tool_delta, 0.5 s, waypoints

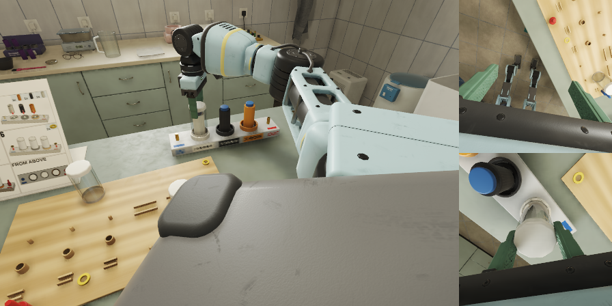R -105 364 657, 1 100 0, -18 0 -98, 55. L -299 184 60, 0 100 0, 34 0 94, 110. Base. Head -70 40. Camera 502, 0 64 77, 100 0 0

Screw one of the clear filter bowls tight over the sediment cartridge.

R500500499500500426515 L500500500 B500500500 E500500
